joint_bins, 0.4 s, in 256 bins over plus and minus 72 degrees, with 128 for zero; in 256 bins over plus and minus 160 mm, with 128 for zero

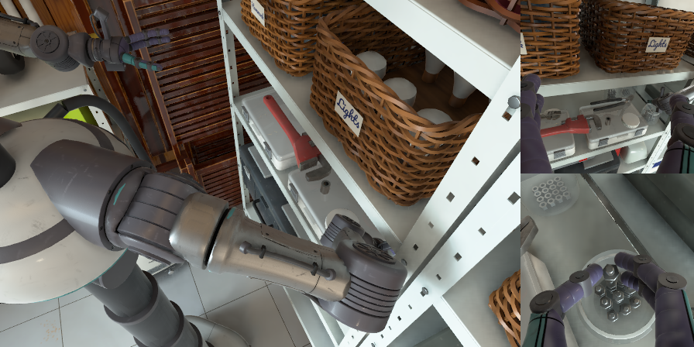R joints 14 79 118 95 10 65 40, 239 -509 107, 25 -74 -63, -95 -32 0, 10, tips 0 -9 96, 8 10 97, -8 14 96. L joints 115 53 67 136 -25 16 37, 306 -6 446, 39 -92 -7, -92 -40 4, 83, tips 0 50 96, 8 -49 97, -8 -49 97. Torso joints 683. Camera -135 -371 801, 56 24 -79, 36 -93 -3

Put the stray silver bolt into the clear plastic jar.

129 124 127 121 126 125 128 0 128 124 130 128 134 130 128 131 129 128 128 128 128 128 128 128 255 128 128 128 128 128 128 128 128 128 128
